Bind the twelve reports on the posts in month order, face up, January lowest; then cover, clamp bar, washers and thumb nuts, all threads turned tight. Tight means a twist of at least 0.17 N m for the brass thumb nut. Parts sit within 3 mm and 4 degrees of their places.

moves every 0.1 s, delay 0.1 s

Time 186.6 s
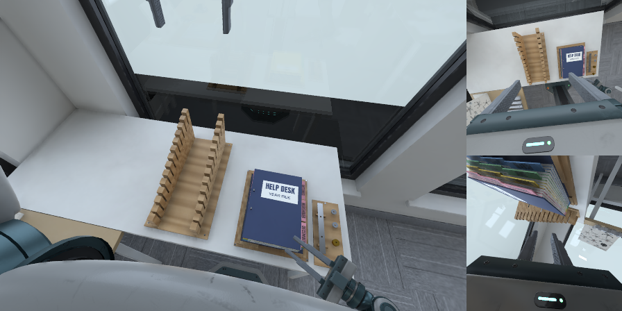C555 R547671285424512564440523424036e574639164 L480545359500600500598500482128e404491326 E512554

R502496504507484483500
R503497504507485484500
R504498505508485484500
R505498505508485483500
R506500505508484483500
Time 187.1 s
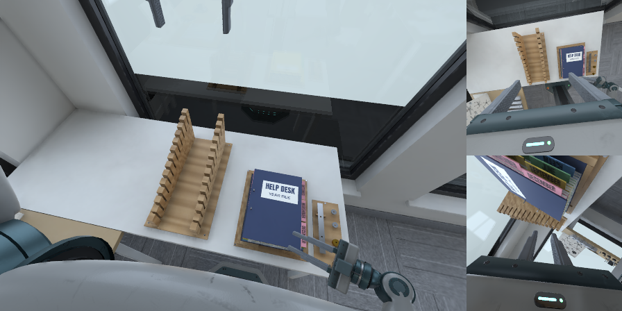C555 R548669287415526547467544416036e590641173 L480544359500600500598500482128e403491326 E512554

R507501505508484483500
R508501505508484484500
R509502506508485484500
R510503506508485483500
R511504506508485483500
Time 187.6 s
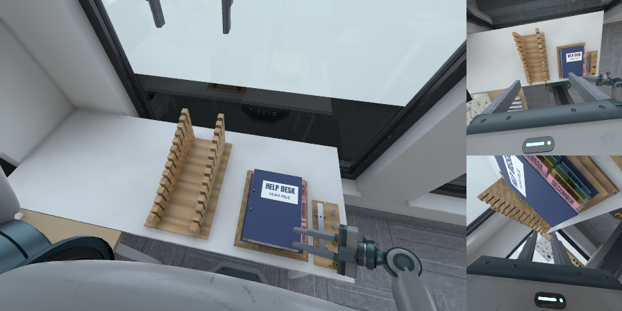C555 R551670290415542531500559419036e604641184 L480544359500600500598500482128e403491326 E512554

R512505506507484483500
R514506506507484483500e524498531
R515507507507485483500
R516509507506485483500
R517510507505485482500
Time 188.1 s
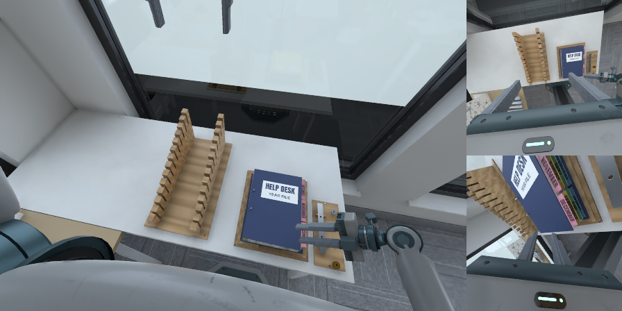C555 R557673293423562517536563431036e617640199 L480545359500600500598500482128e403491325 E512554

R519511506504485482500
R519511507504485482500
R521512507503485481500
R521512507503485481500
R523513507502486480500
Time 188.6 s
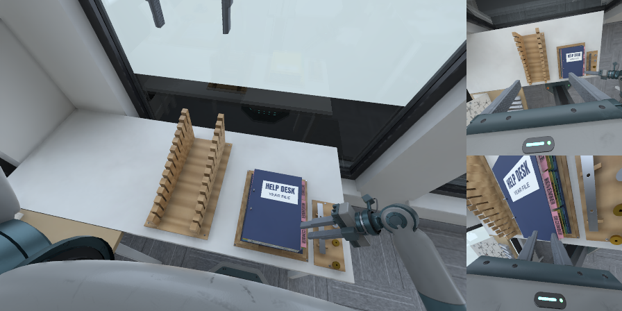C555 R565678297440580505566553447036e626636212 L480545359500600500598500482128e403491325 E512554

R523513507502486480500e509496530
R524514508502487480500
R525514508502487480500
R526515509501488479500
R527515509501488479500
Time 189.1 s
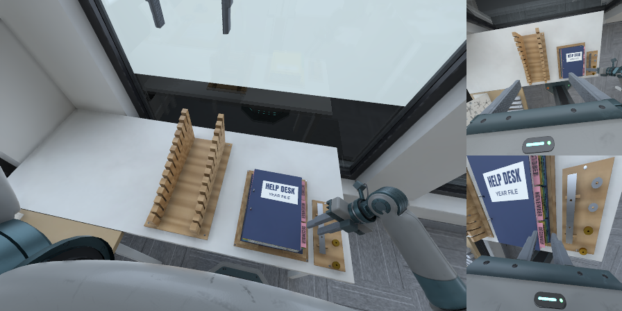C555 R576685300465594499588532464036e630634224 L480545359500600500598500482128e403491325 E512554

R528516510502489479500
R528515509503489479500
R524513508503491482500
R518509506502493487500e498501511
R511505504501496492500
